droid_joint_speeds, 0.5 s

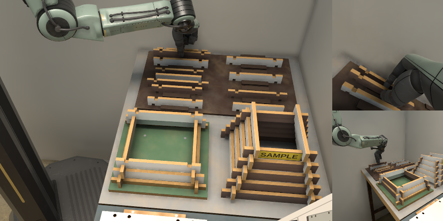R joints 5 5 84 34 -74 -68, 545 74 58, 0 0 -100, 54 84 0, 0, tips 19 42 149, 22 68 150, 8 52 90, -13 48 80. Torso joints 835. Base. Camera 160 -864 818, 22 65 -73, 94 -34 -2

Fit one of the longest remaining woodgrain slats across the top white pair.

[0.38, -0.12, 0.50, 0.05, -0.50, -0.08, 1.00, 0.001, 0.014, -0.005, 0.003, -0.012, -0.004, 0.002, -0.002, -0.015, 0.000, 0.000, -0.010, 0.000, 0.000, 0.000, 0.000]
